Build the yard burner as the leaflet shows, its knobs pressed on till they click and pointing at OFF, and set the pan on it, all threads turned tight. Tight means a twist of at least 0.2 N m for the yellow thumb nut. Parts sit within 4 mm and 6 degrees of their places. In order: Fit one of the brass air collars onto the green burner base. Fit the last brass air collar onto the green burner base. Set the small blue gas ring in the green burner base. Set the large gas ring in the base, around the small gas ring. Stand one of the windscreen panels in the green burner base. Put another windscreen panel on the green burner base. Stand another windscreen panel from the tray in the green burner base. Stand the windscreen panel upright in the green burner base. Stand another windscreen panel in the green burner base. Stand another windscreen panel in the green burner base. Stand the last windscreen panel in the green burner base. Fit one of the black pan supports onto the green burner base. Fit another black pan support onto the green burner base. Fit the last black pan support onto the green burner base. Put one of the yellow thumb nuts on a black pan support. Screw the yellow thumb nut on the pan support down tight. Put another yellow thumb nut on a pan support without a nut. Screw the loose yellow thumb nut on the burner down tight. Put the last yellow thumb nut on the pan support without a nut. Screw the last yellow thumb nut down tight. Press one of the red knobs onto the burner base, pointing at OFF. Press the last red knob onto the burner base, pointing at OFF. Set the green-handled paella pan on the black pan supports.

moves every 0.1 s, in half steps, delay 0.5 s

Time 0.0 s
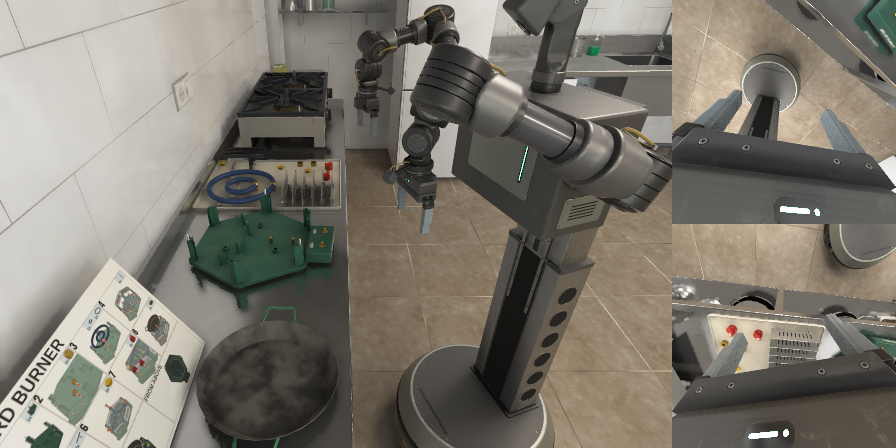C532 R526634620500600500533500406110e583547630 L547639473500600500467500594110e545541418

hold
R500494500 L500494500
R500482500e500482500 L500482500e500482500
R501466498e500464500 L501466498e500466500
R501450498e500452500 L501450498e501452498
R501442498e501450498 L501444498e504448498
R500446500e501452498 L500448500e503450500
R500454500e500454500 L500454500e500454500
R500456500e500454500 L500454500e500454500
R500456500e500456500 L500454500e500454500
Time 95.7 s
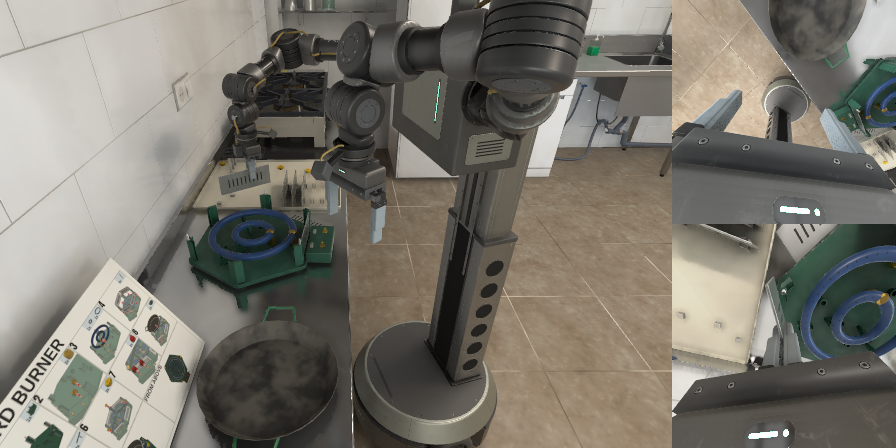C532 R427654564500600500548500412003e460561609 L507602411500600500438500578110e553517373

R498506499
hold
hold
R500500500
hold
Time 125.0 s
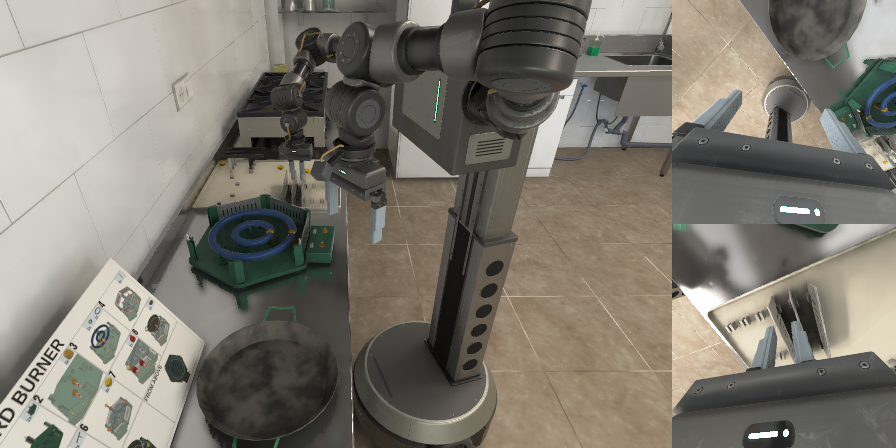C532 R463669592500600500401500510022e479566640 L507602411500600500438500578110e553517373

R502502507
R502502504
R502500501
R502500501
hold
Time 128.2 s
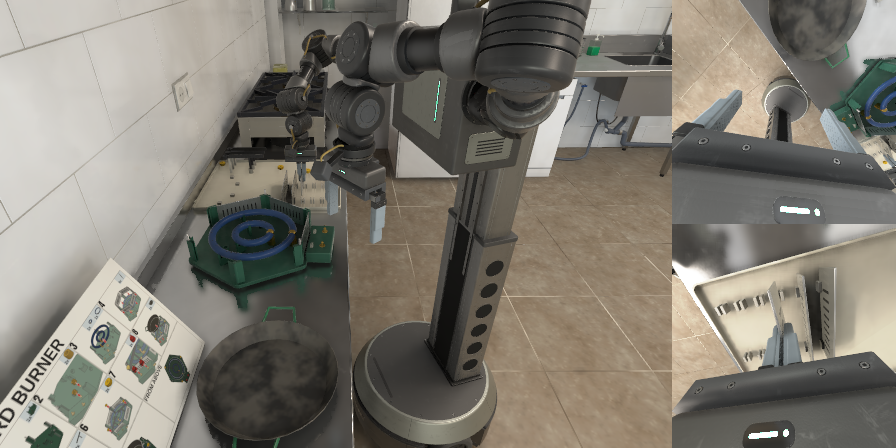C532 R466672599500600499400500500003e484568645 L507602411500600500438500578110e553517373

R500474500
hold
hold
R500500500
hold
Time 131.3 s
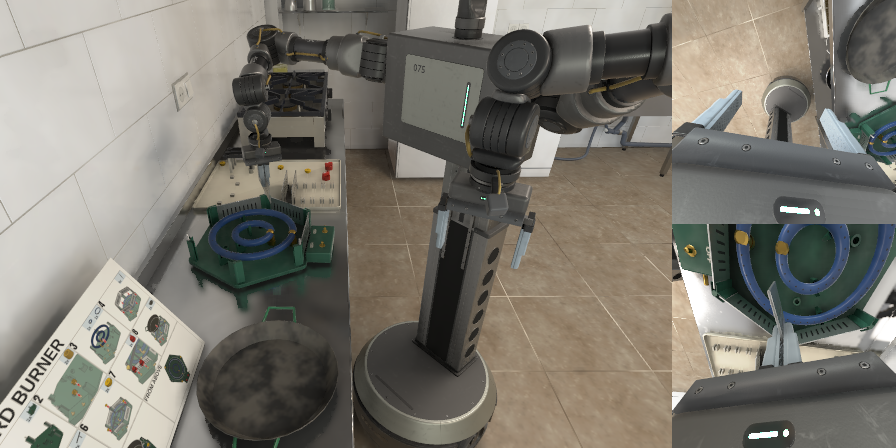C532 R442650543501600500406500467003e444557599 L557602389500600500411500546110e614517373

R463504489500584500500e492498481
R462504491500584500500e492496481
R465504490500584500500
R465504490500584500500
R466502489500584500500
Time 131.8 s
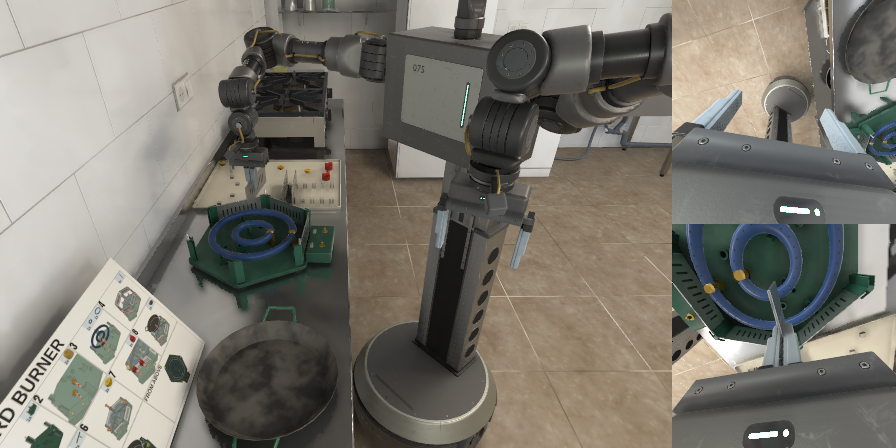C532 R432651541500600499403501525003e442558595 L557602389500600500411500546110e614517373

R466504492500584500500
R467504490500584500500
R467504490500584500500
R469502491500584500500
R469502491500584500500
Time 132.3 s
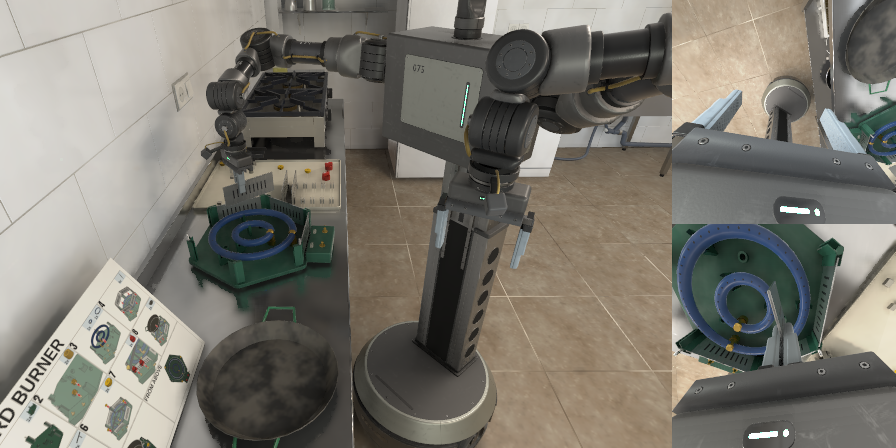C532 R423653538500600499443501582003e440558591 L557602389500600500411500546110e614517373

R469502491500584500500e491504478
R471504492500584500500e490502477
R471502492500586500500
R473502492500586500500
R473502492500584500500
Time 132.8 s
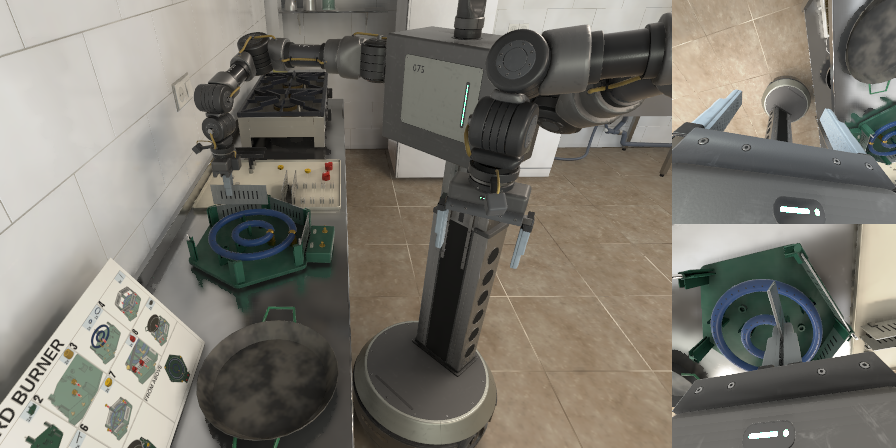C532 R415654536500600499510501599003e439561586 L557602389500600500411500546110e614517373

R475504493501582498500
R473502492500582500500
R475502493500578500500
R473502492500566500500
R473504492500552500500e492500471
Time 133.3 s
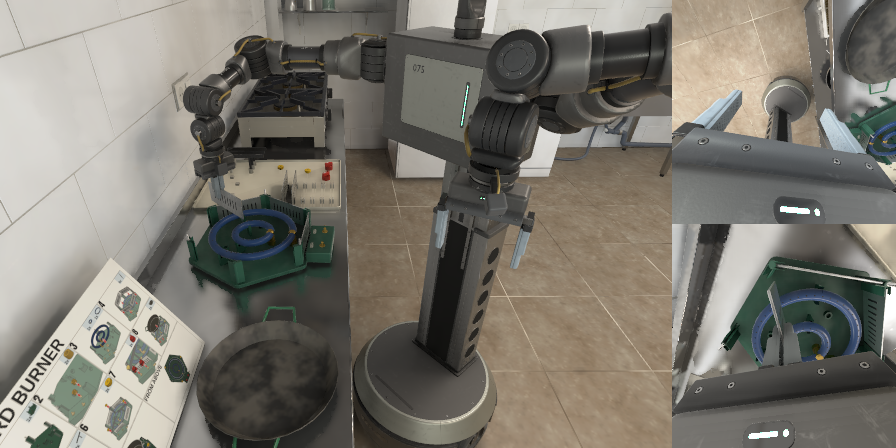C532 R408654533500600499573501568003e437562581 L557602389500600500411500546110e614517373

R471504492500532500500e493486467
R467502490500516500500
R472500491
R481502493
R487500497
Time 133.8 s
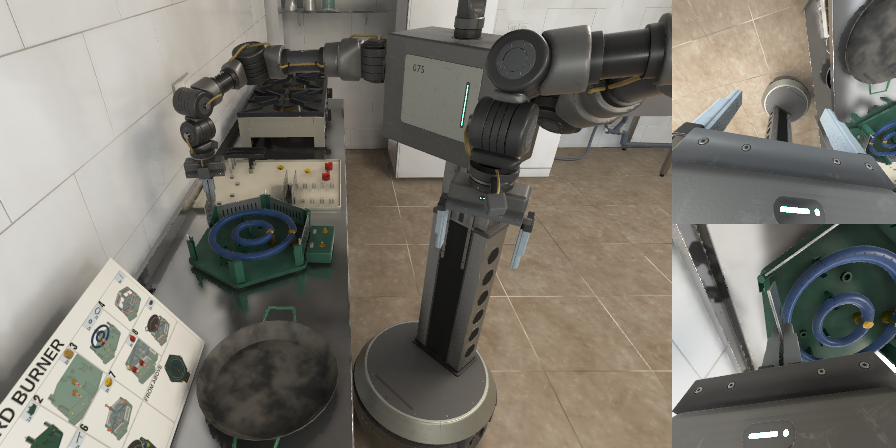C532 R401655532500600500600500509003e436565576 L557602389500600500411500546110e614517373

R491500498
R494500501
R496500499
hold
hold
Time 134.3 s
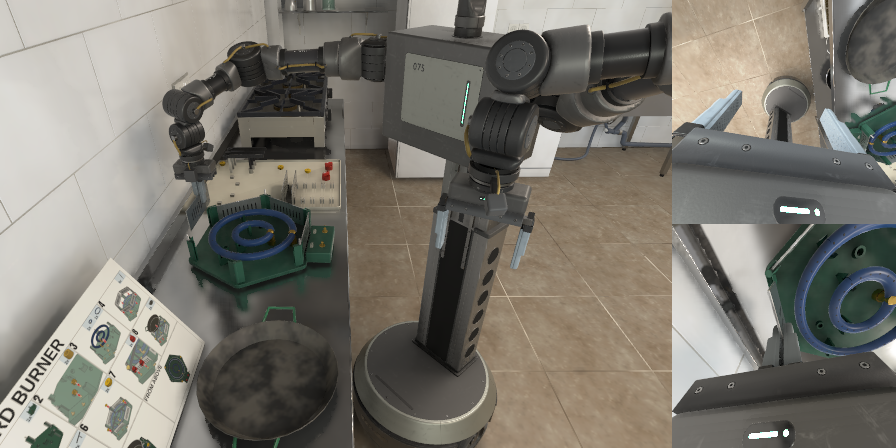C532 R394656529500600500600500494003e435564568 L557602389500600500411500546110e614517373

R500498500500502500500
hold
hold
hold
R500502500
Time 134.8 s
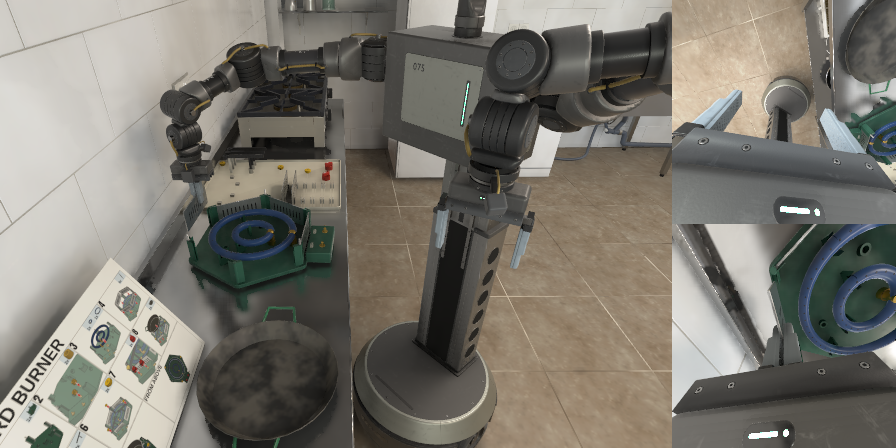C532 R393657529500600500600500494003e435564567 L557602389500600500411500546110e614517373

R502506501
R500510503
R500510503
R499510504
R500510503
R500512503
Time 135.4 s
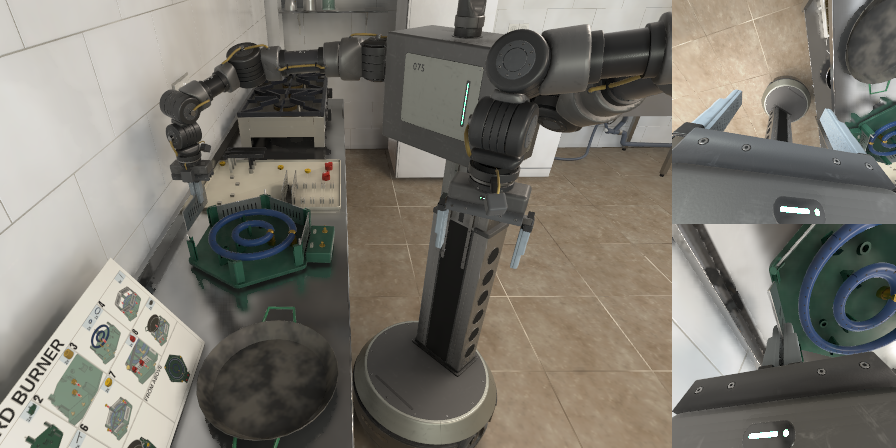C532 R393657529500600500600500493003e435564566 L557602389500600500411500546110e614517373

R502512501
R500510500
R500510500
R500510500
R502512501
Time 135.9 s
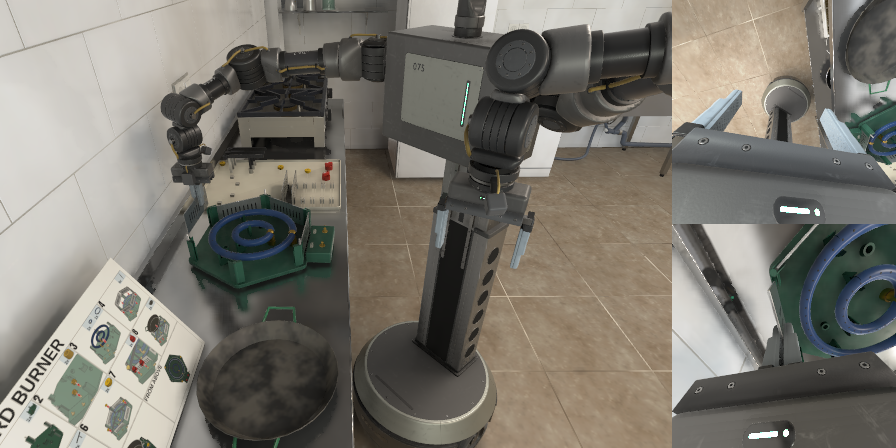C532 R393659530500600500600500493003e435566566 L557602389500600500411500546110e614517373

R500512500
R500510500
R500508500
hold
hold
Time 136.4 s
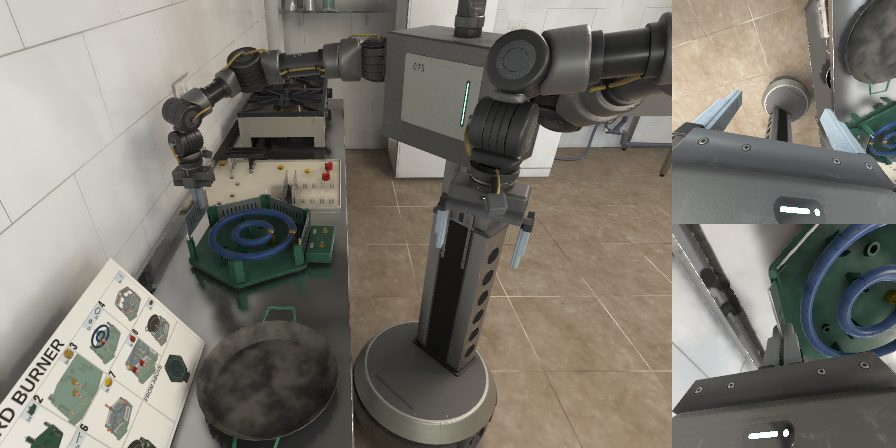C532 R393662530500600500600500493003e435568566 L557602389500600500411500546110e614517373

hold
R502514501
R500530500
R500546500
R500550500
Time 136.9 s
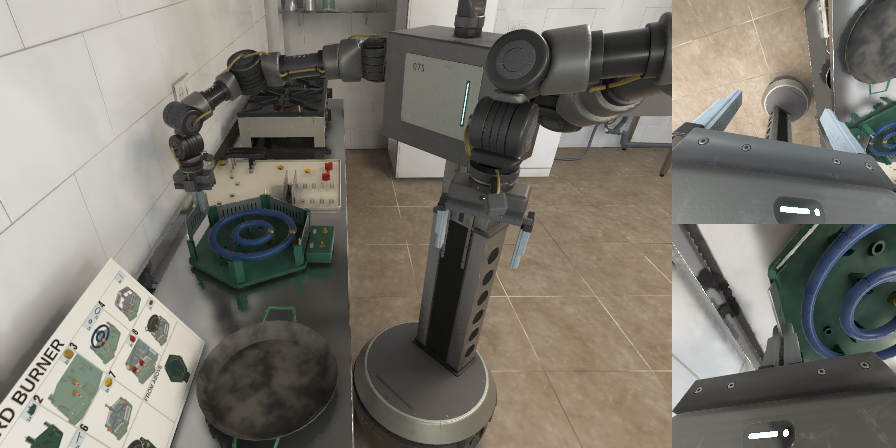C532 R393665530500600500600500493003e435569565 L557602389500600500411500546110e614517373

R502550501
R500544500
R501534498
R501524498
R500512500
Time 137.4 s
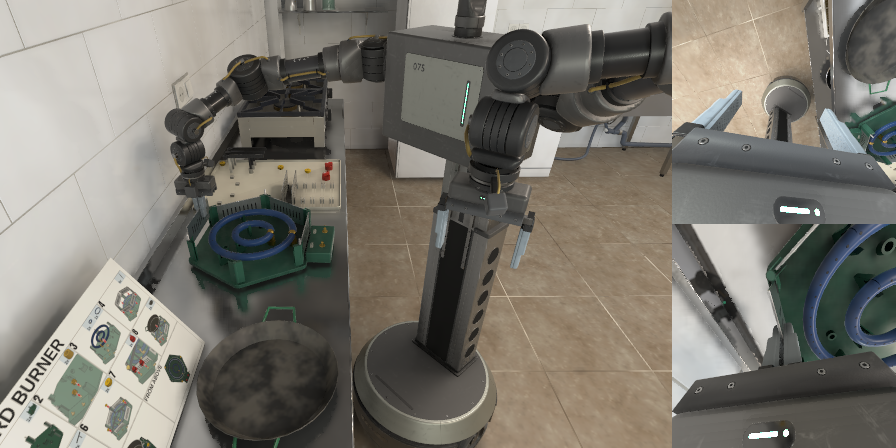C532 R393671530501600500600499493003e435572564 L557602389500600500411500546110e614517373

hold
hold
R500500500500502500516
hold
hold
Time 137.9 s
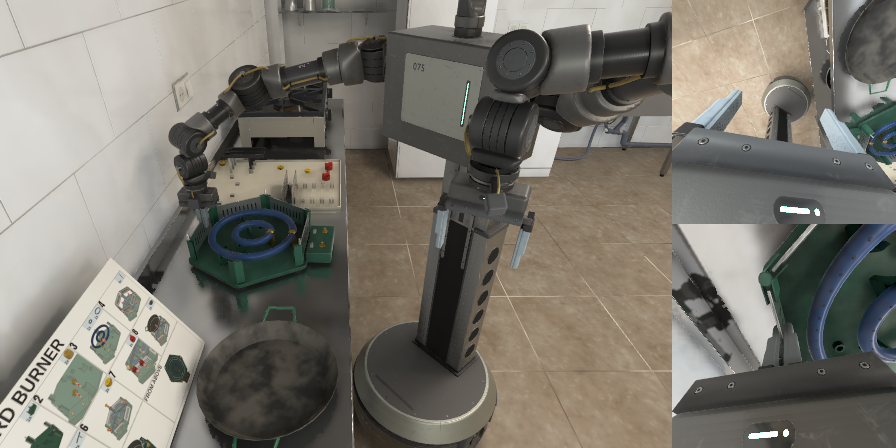C532 R393680530500600500600500493003e436579560 L557602389500600500411500546110e614517373

hold
R500496500
R502476501
R502452504499498502504
R509430512499494502500
R520424523500484500500
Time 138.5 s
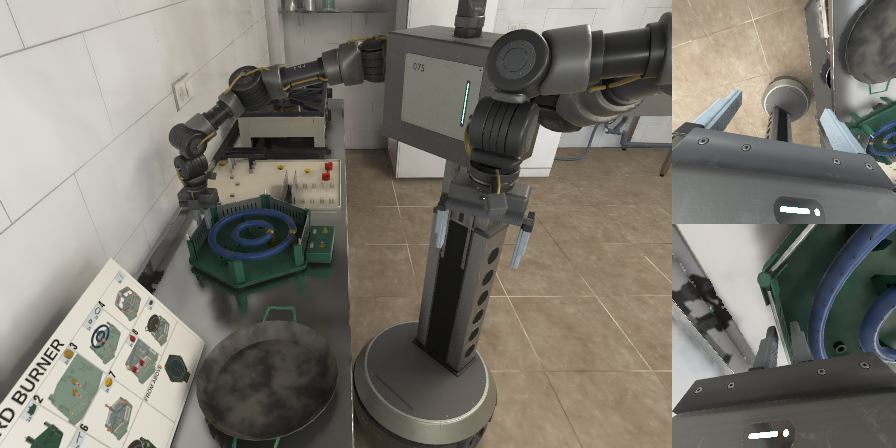C532 R393680530500600500600500492019e436579560 L557602389500600500411500546110e614517373

R537442544501462498500e505446575
R551468562501438498500
R557490570500422500500
R559500568500414500500
R556504566500412500500
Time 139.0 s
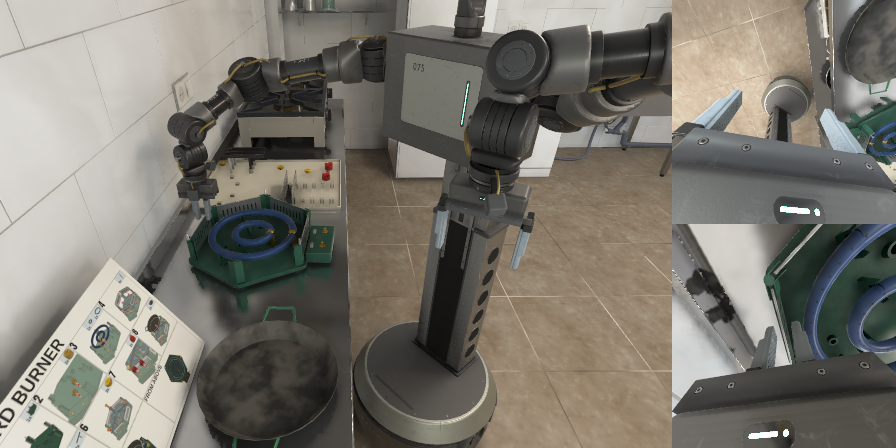C532 R394671531499600500600500495023e435574565 L557602389500600500411500546110e614517373

R554504564501412498500
R552504563500414497500
R552504560500414497500
R552504560500414500500
R550504559500412500500
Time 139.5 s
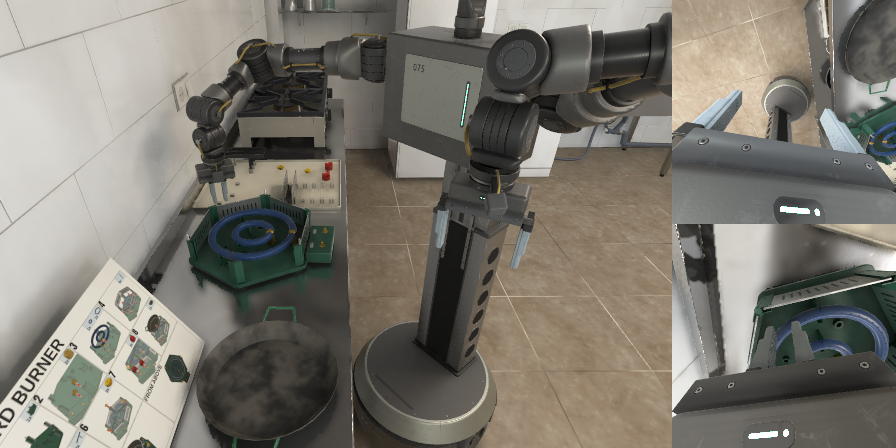C532 R406665546499600500587501549023e438565585 L557602390500600500411500546110e614517373

R548504559500412500500
R547504557500412500500
R546504555500412500500
R544504551501412498500
R541504549501412498500
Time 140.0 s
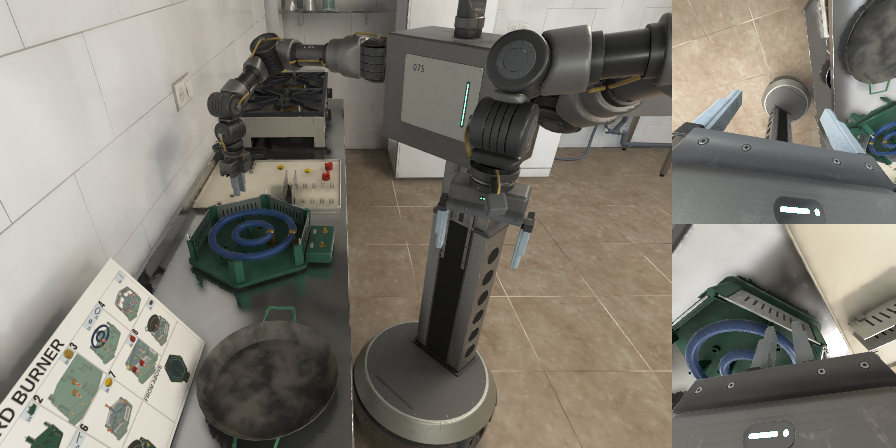C532 R418666561500600500532500595023e446564602 L557602389500600500411500546110e614517373

R540504546500412500500
R539502545498412499500
R539502545498412499500
R535502542500414500500e542502537
R535504542500416500500e543504536
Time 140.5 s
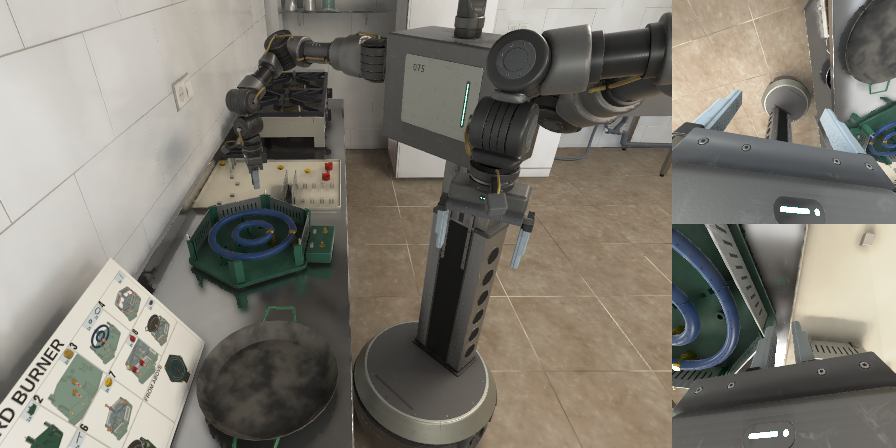C532 R429667575500600500459500591023e455564617 L557602390500600500411500546110e614517373

R535502542500424500500e548506537
R537502544500434500500e546502535
R537506541500456500500e544502531
R535508540501474498500e539502528
R524508531
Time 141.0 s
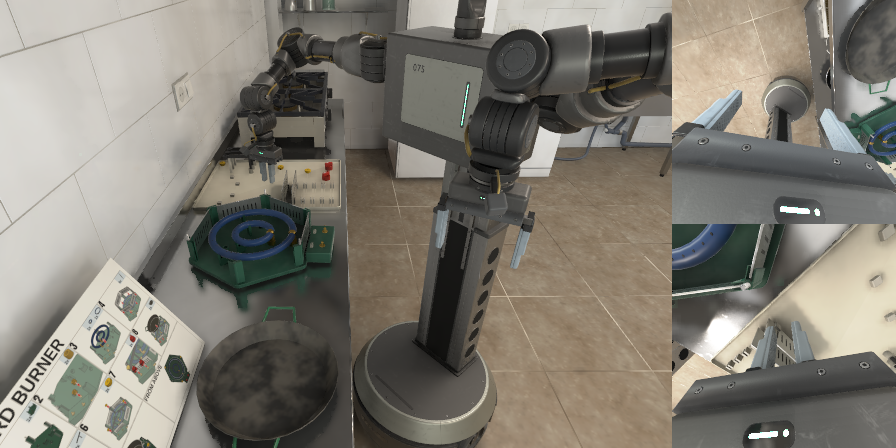C532 R438668586500600500409500541023e465563627 L557602390500600500411500546110e614517373

R517508521
R510508513500500500500
R507508508
R504506505
R502504501
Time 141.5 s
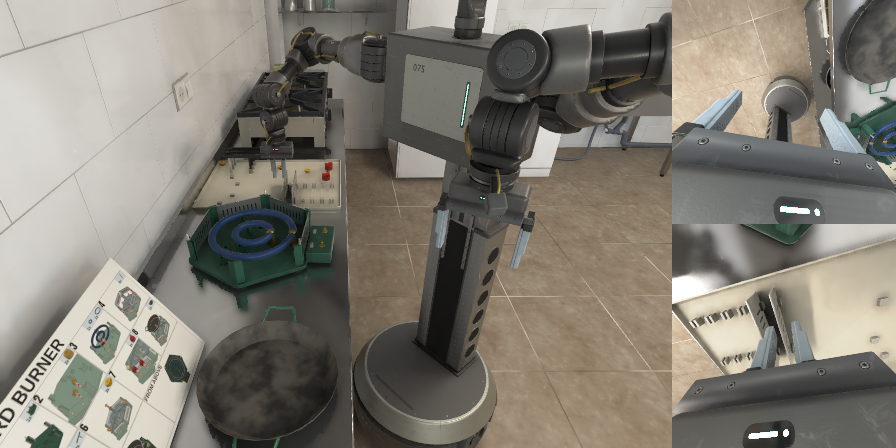C532 R447669596500600500400500501023e475564635 L557602390500600500411500546110e614517373

hold
R500502500
hold
R500500500
hold
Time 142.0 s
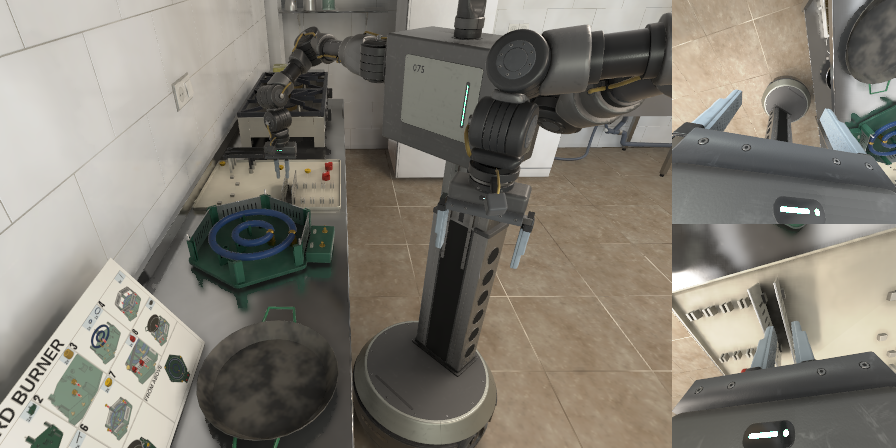C532 R449671598500600500400500500023e478564637 L557602389500600500411500546110e614517373

R500510500
R500530500
R500548500e463496476
R498556499e455496470
R498552499e459500471
R498540499499498502500e470504477
R500526500
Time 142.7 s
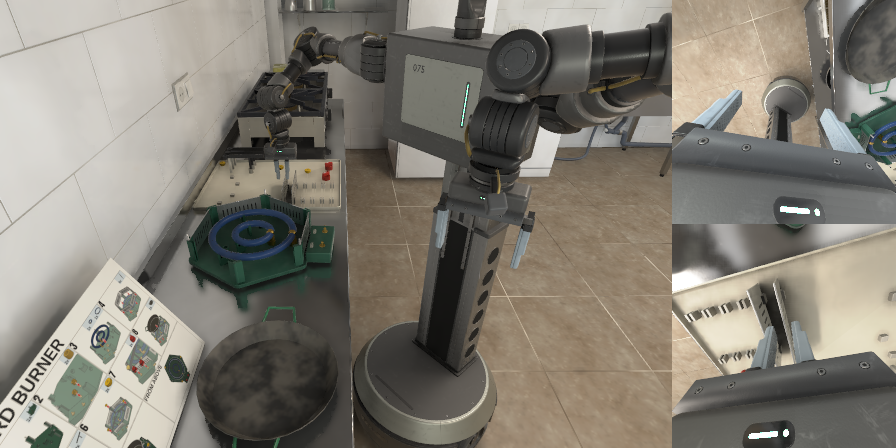C532 R449672598500600500400500500023e478564637 L557602390500600500411500546110e614517373

hold
hold
hold
R500500500500500500478
hold
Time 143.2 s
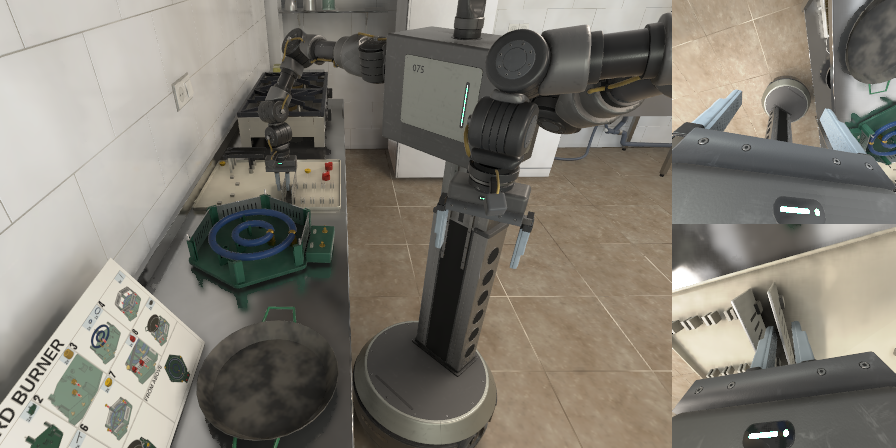C532 R448684598500600500400500500023e469564630 L557602389500600500411500546110e614517373

hold
hold
hold
hold
hold
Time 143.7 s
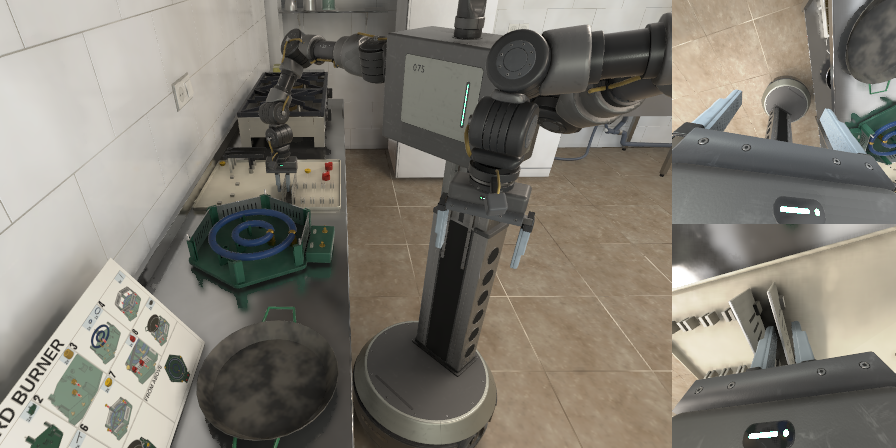C532 R448685598500600500400500500016e468565629 L557602389500600500411500546110e614517373

hold
R501476498
R501452498
R500422500e543478536
R500402497500502500500e546476535
R493386480500508500500
R483386457501518498500
R466406423501536498500
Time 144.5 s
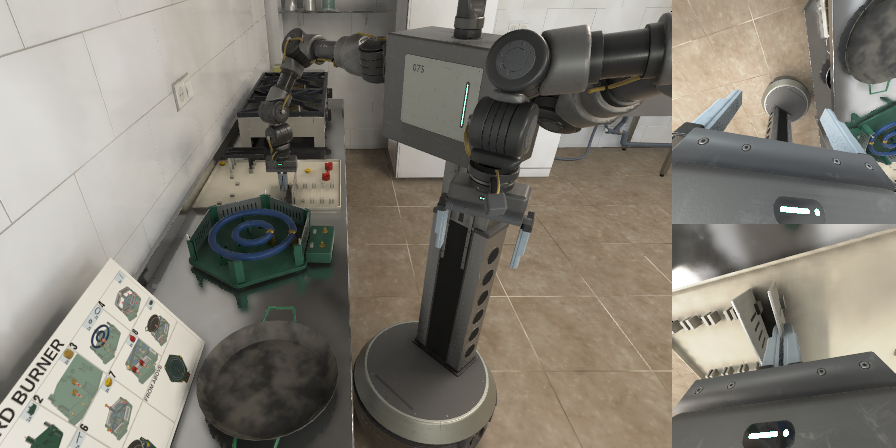C532 R448682598500600500400500500003e468564630 L557602389500600500411500546110e614517373

R454434396501552498500
R445464374500564500500
R445482369500566500500
R445492369500570500500
R446496370500572500500e404508388
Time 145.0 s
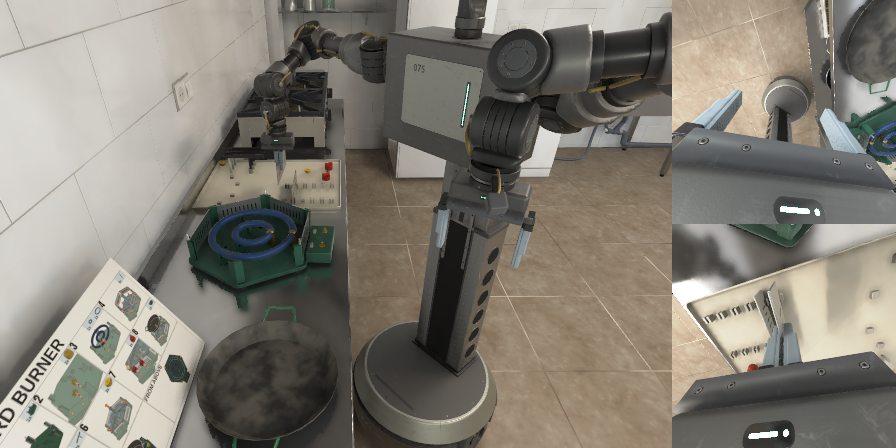C532 R446658593500600500400500508003e478559637 L558602390500600500411500546110e614517373

R446498370500574500500e413504380
R446498367499574502500e423490375 Le500502500
R447500368500578500500e431482371
R445498372502580501500e444476366
R447498378502582501500e456486370
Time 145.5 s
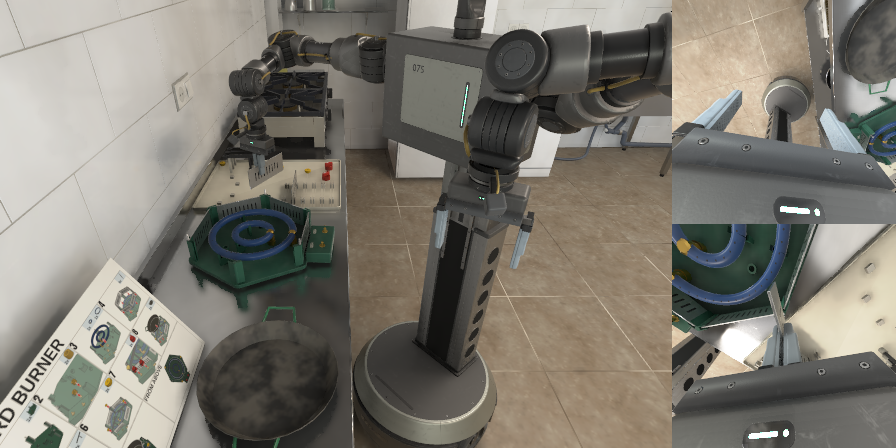C532 R434651563500600500418500558003e457563619 L557602389500600500411500546110e614517373

R450498381499584502500e467486373 Le500498500
R453500391499584502500e475492385
R455498397499582502500e484496389
R460500401500578500500e490498389
R461500404500570500500e498500388
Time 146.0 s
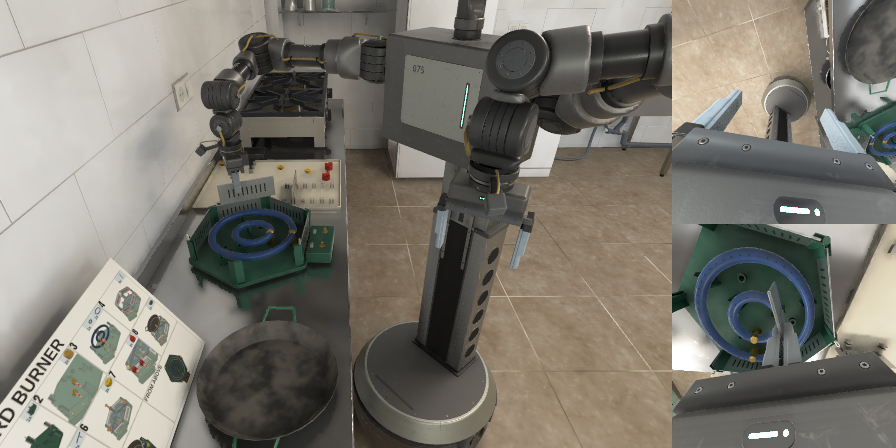C532 R421651532500600500470500595003e439560588 L557602389500600500411500546110e614518373

R465504415502552501500
R469508428500534503500
R479514449499516502500
R486516466
R491516483
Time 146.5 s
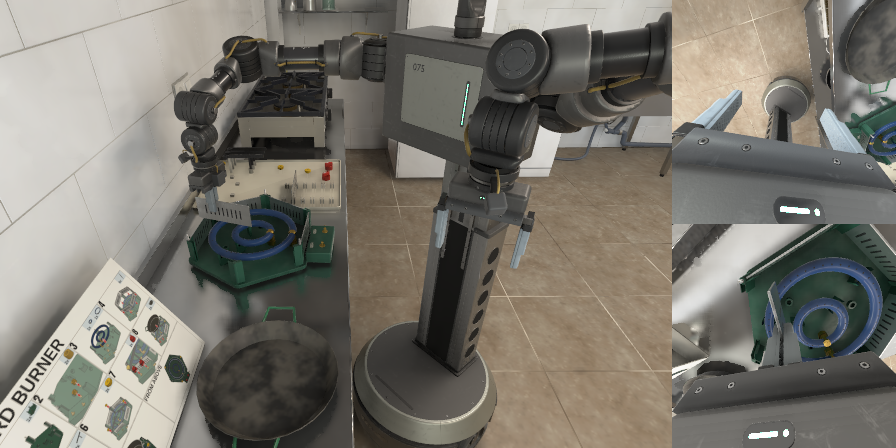C532 R410651505500600500537500593003e434559559 L557602390500600500411500546110e614517373

R496514489500500500500
R499512494
R500508497
R500506500
R500504500
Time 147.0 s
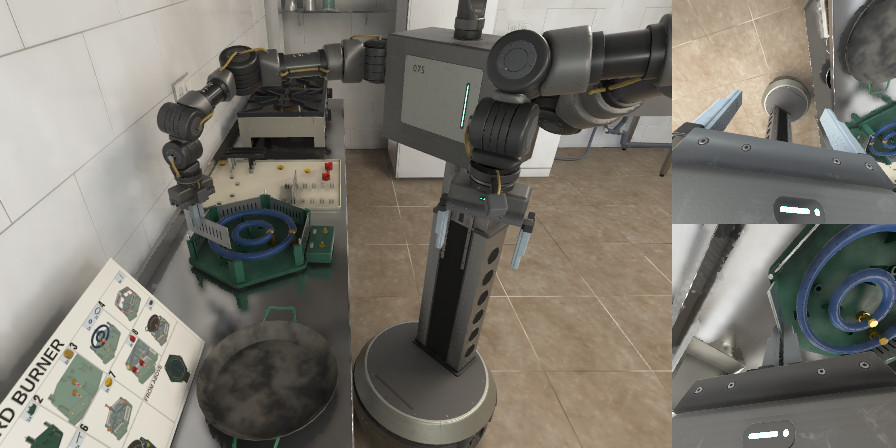C532 R404654491500600500556500583003e436562539 L557602389500600500411500546110e614517373

hold
hold
hold
hold
hold
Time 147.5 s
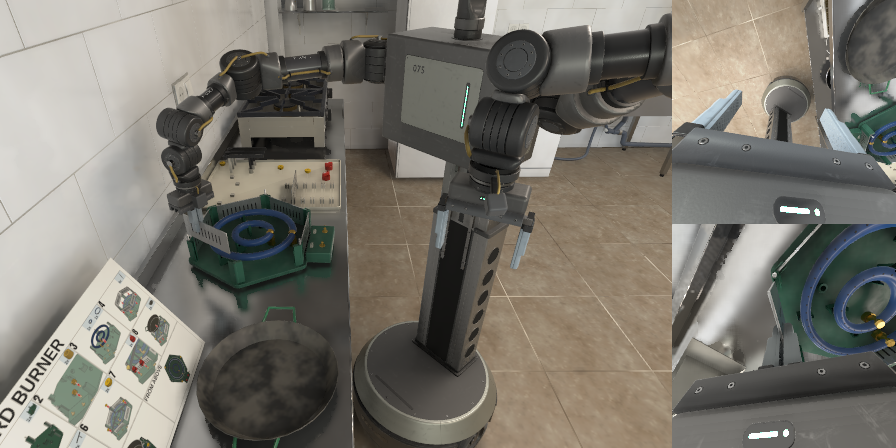C532 R404657490500600500556500583003e436564536 L557602389500600500411500546110e614517373

R500500500
R502504501
R502510501
R502512501
R502510501
R502510501
R502510501
R500512500
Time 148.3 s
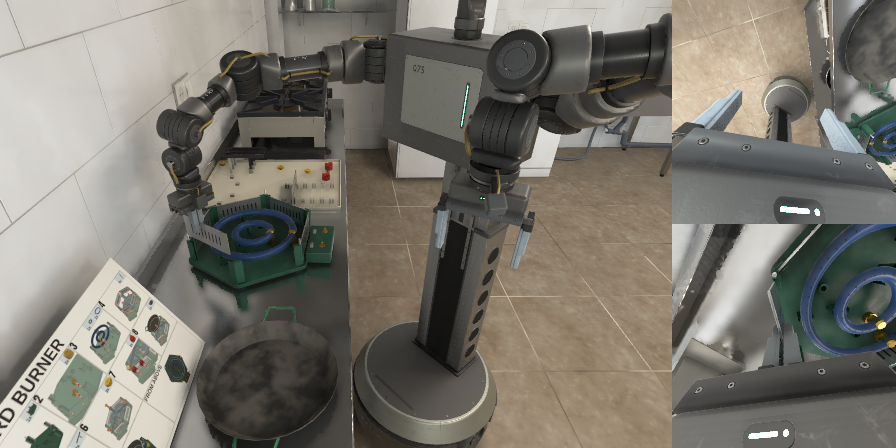C532 R404657490500600500556500583003e436564536 L557602389500600500411500546110e614517373

R500510500
R500510500
R500510500
R500512500
R502512501
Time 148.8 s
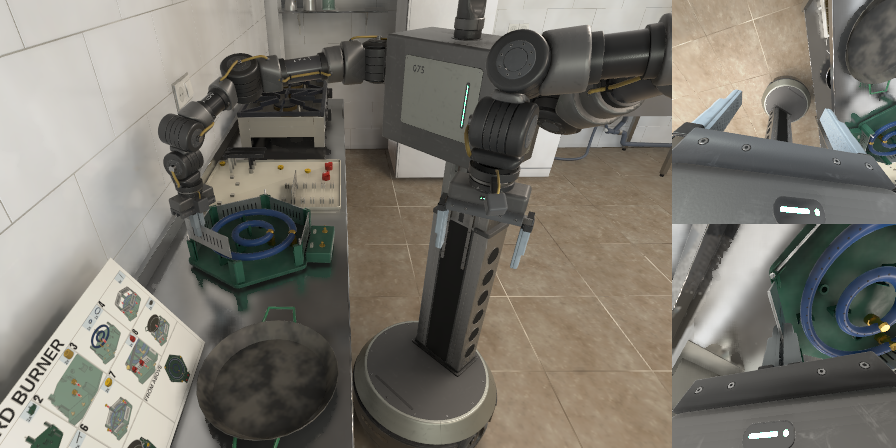C532 R404660490500600500556500583003e437566535 L557602389500600500411500546110e614517373

R502510501
R500508500
hold
hold
hold
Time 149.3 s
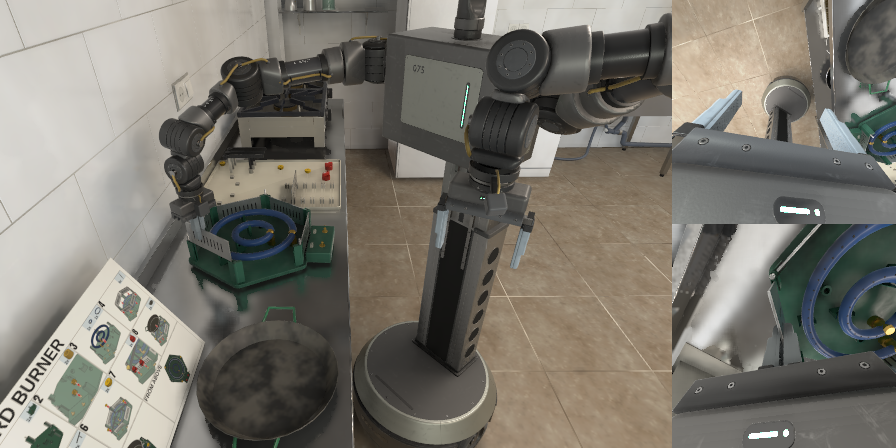C532 R404663490500600500556500583003e437568535 L557602389500600500411500546110e614517373

R501514498
R500530500
R502546501
R502550501
R500550500
R500544500
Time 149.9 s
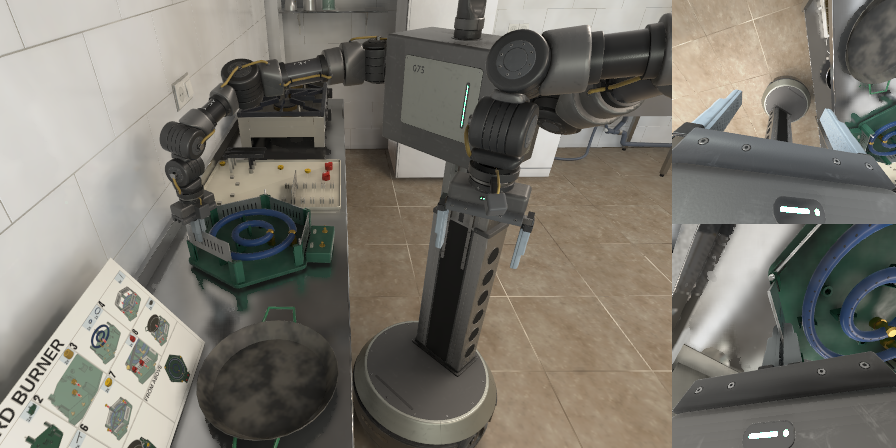C532 R404665490500600500556500583003e437569534 L557602389500600500411500546110e614517373

R500534500
R502524501
R502512501
R500504500
hold
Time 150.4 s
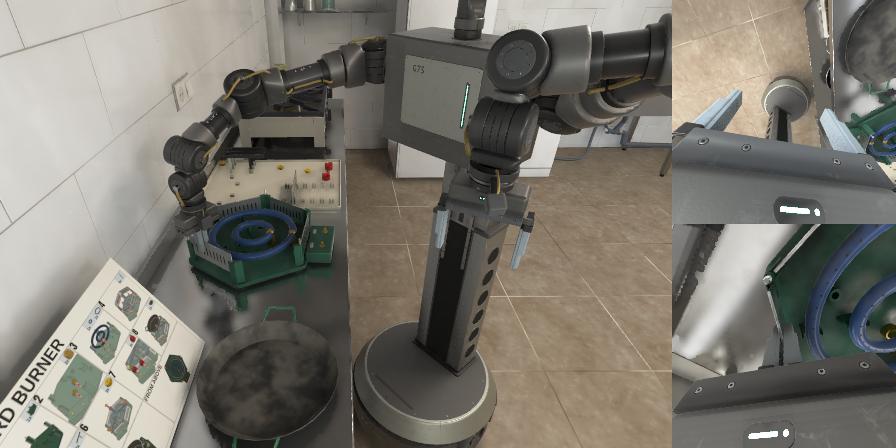C532 R404675490500600500556500583003e439576531 L557602389500600500411500546110e614517373

hold
R500500500500500500516
hold
hold
hold
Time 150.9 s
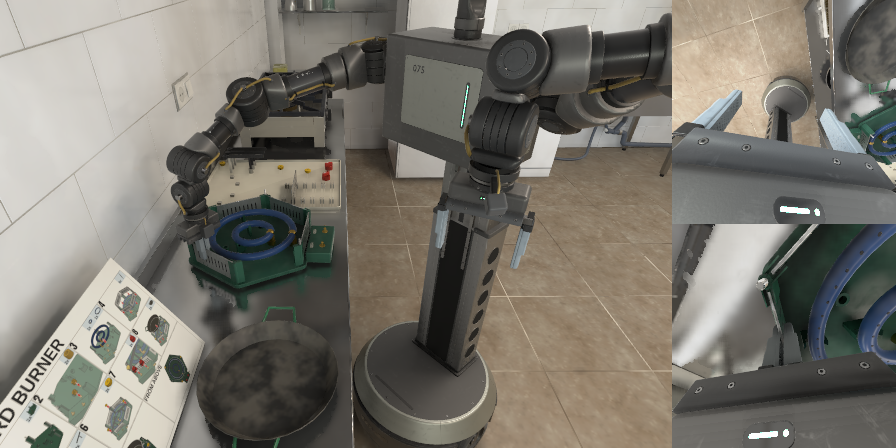C532 R404680490500600500556500583003e440580530 L557602389500600500411500546110e614517373

R500496500
R500476500
R502452501500500500504
R505426509500498500500
R514416528500492500500e475432559
R531424562500478500500
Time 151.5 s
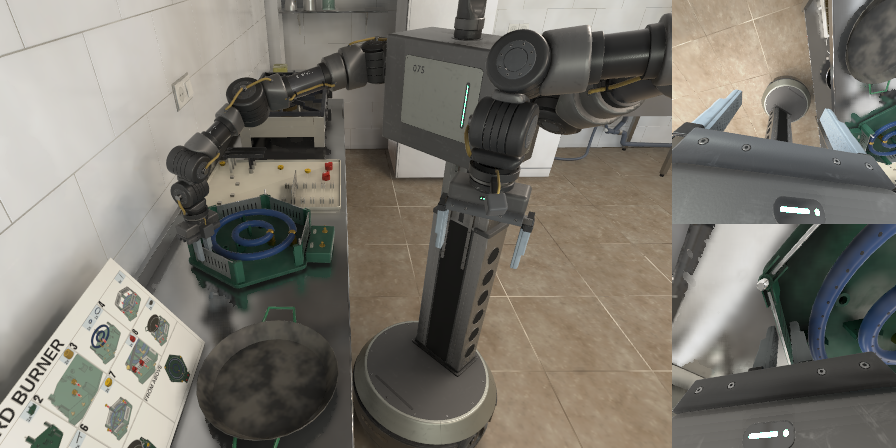C532 R404680490500600500556500583019e440580529 L557602389500600500411500546110e614517373

R548450598500464500500
R560476622501448498500
R564490630500438497500
R565498631500432497500
R567500630501430498500
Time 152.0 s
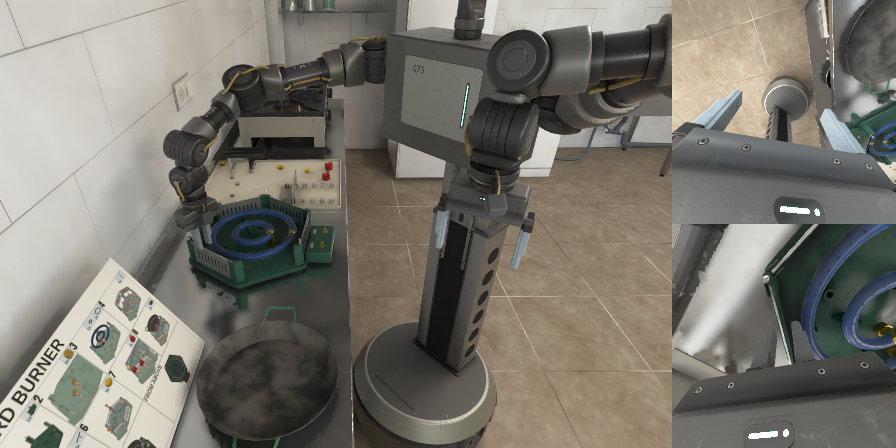C532 R405668492500600500554500584023e437571537 L557602389500600500411500546110e614517373

R568500628501428498500e531488630
R568500628501426498500e542486626
R567502630501424498500
R565500631500422500500
R565502631501418498500
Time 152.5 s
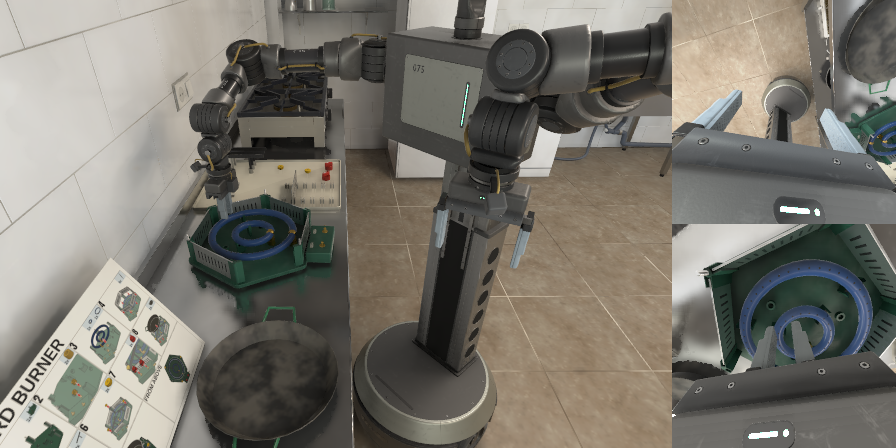C532 R418661520500600500514500599023e435562570 L557602390500600500411500546110e614517373

R563500624501416498500
R560500615501416498500
R558500611500416500500
R555502606498416499500
R550506599500420500500
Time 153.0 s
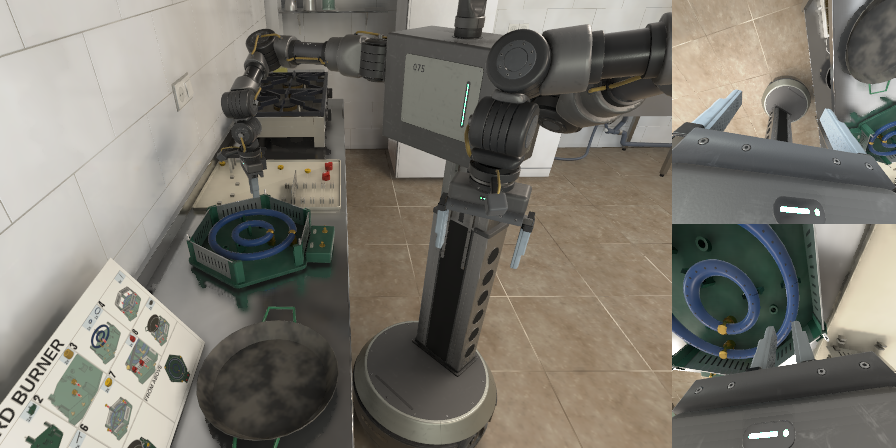C532 R434661551499600500453500588023e445561602 L557602389500600500411500546110e614517373

R546514591501432498500
R542524580501450498500
R529530560500470500500
R519532540e534504518
R510528523500496500500e514508505
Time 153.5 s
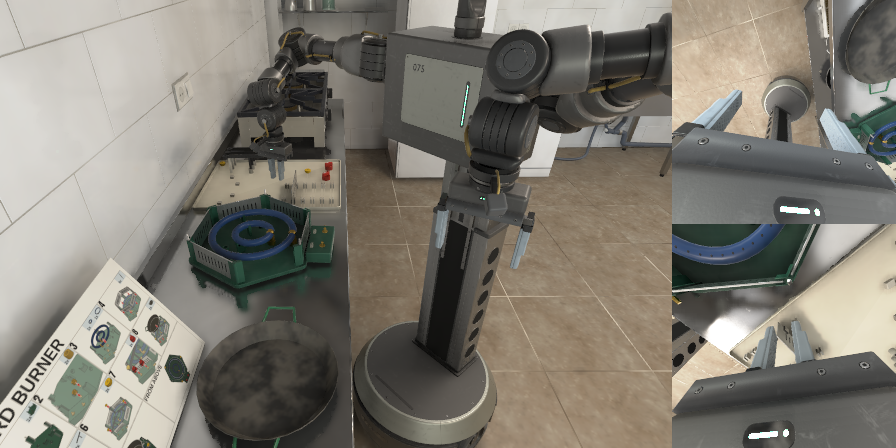C532 R448661580500600500407500537023e468563630 L557602389500600500411500546110e614517373

R506522512
R500514503
R500512500
R501508498
R502506501
